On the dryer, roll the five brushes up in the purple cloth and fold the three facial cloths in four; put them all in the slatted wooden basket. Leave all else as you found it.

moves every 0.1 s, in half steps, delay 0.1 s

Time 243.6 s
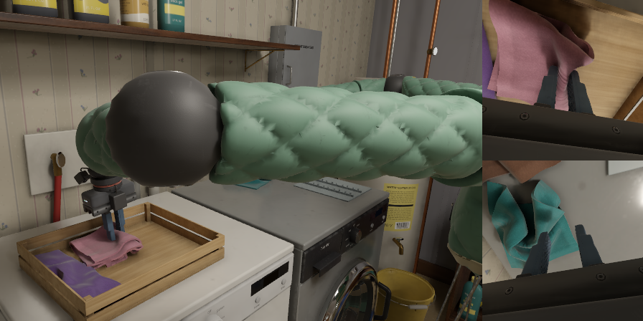C514 R530587588500600500574500433035e655514606 L427602451506600506565491576015e482513339

L510508510493498507497
L509506505492500509497
L507504504492500509497
L506502503495500506497
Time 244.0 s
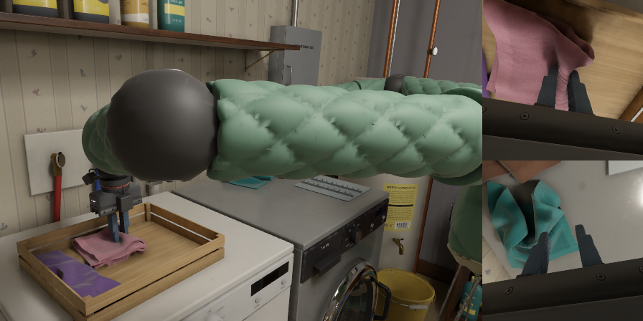C514 R530587588500600500574500433035e655514606 L428604453501600501565499576015e481512342

L504500501499500501497
L503498500500500500497
L503498500500500500497
L503498500500500500497
L503498500500500500497
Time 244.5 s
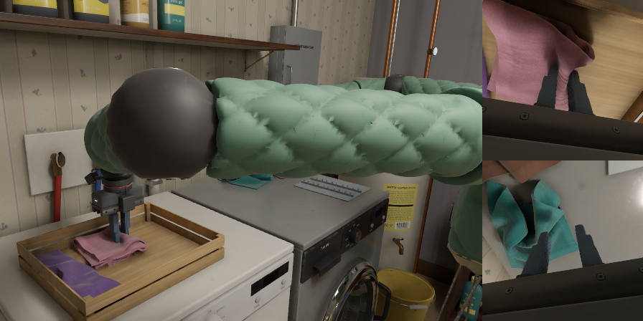C514 R530587588500600500574500433035e655514606 L428604453500600500565500576015e481512342

L503498500500500500497
L503498500500500500505
L504498501
L506498503497498500517
L507500504
L507498504500500500510
L507498504
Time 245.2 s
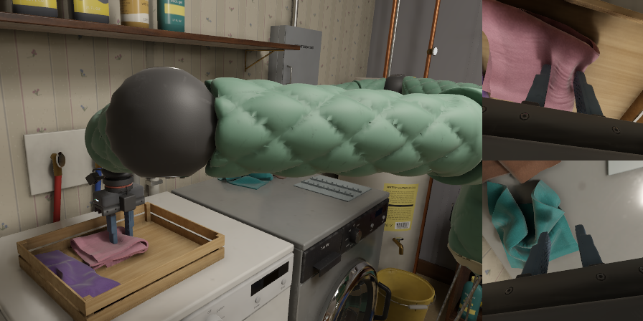C514 R530587588500600500574500433035e655514606 L429604454500600499564501577041e481512343

L509498505500500500507
L512498508
L512498508500500500503
L512498508
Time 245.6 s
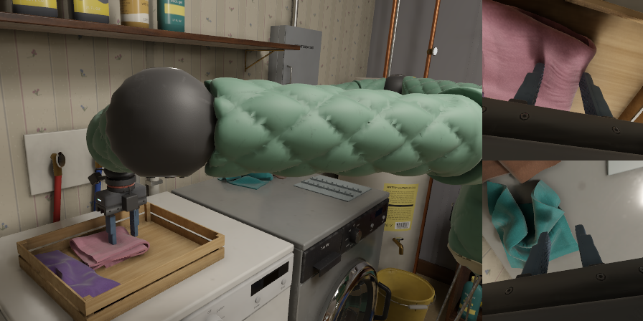C514 R530587588500600500574500433035e655514606 L430605455500600499564501577052e480512344

L510498510
L509496508
L506496503
Le494496521
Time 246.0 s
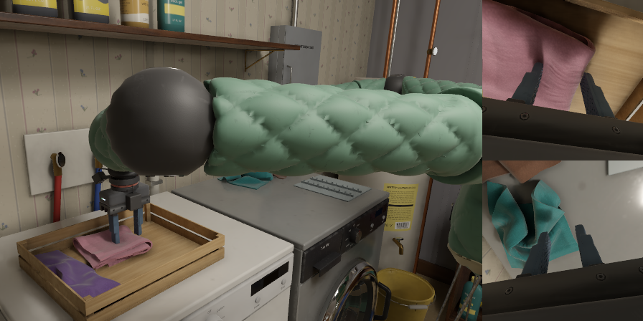C514 R530587588500600500574500433035e655514606 L431605457500600499564501576052e480512345

hold
hold
L503498500
hold
L503492500
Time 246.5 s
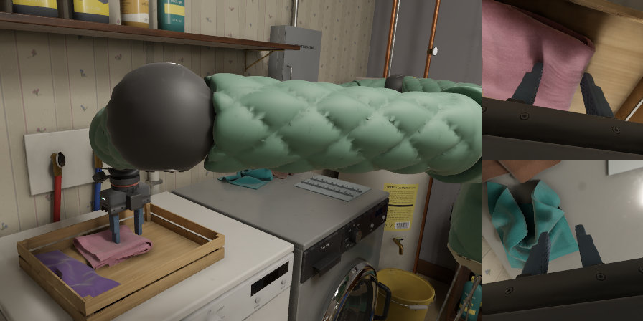C514 R530587588500600500574500433035e655514606 L431605456500600499565501576052e480511345

L503488500
L503482500503500500500
L503476500
L503472500
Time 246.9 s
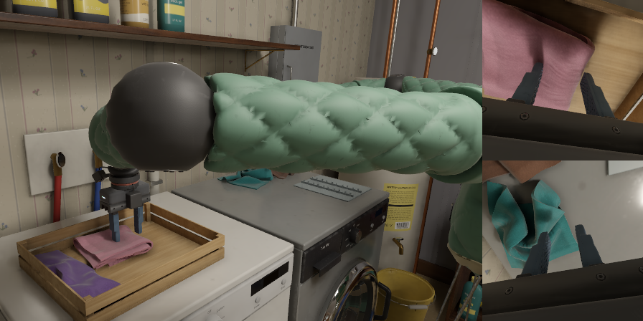C514 R530587588500600500574500433035e655514606 L431603457500600500564500576052e481511344

L503468500
L503464500
L504458501500502500497
L506448505
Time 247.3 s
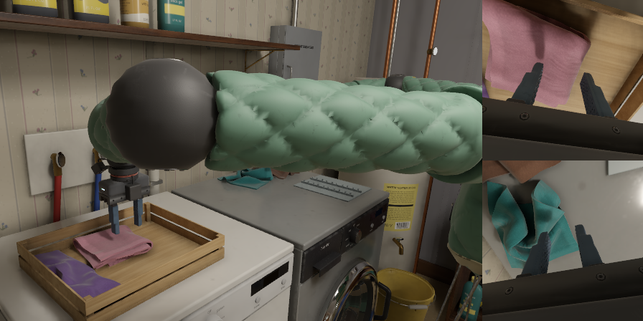C514 R530587588500600500574500433035e655514606 L431597456500600500565499576052e481509342

L507438510500504500500e495482520
L510432512500504500500e495476523
L510432512500504500500
L507456507
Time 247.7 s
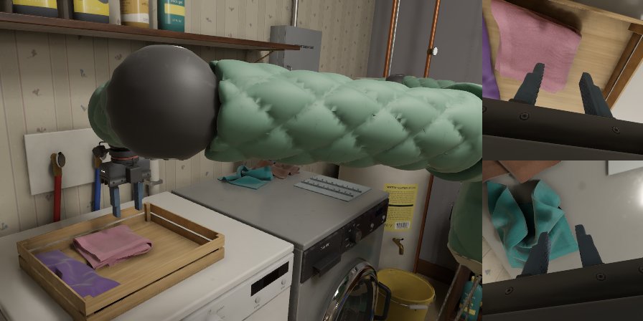C514 R530587588500600500574500433035e655514606 L432585459500600501566499575049e482505342

L503478503
hold
hold
hold
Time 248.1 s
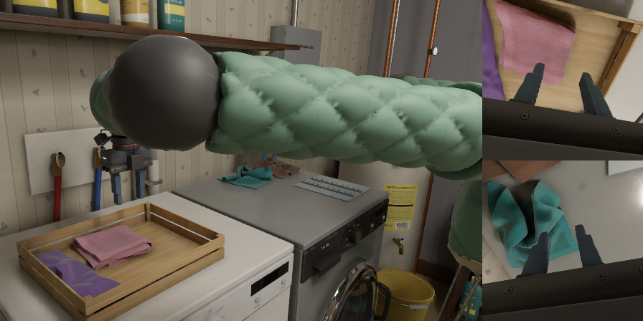C514 R530587588500600500574500433035e655514606 L433581459500600501567499574049e482504343

hold
L506496500
L507496501
hold
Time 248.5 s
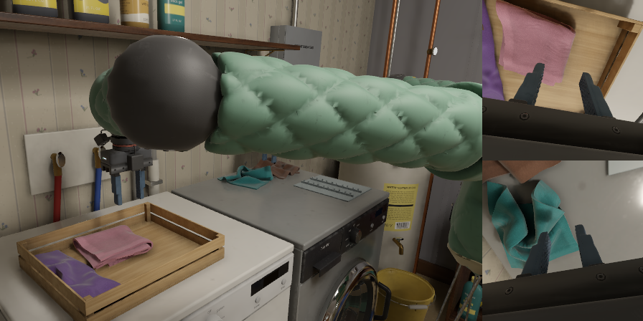C514 R530587588500600500574500433035e655514606 L433581459500600501567499574049e482504343

L504496501
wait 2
R500498494500488500500 L509494514499500501497
R495498490500476500500 L516494526499500501496
R494498489500468500500 L521494536
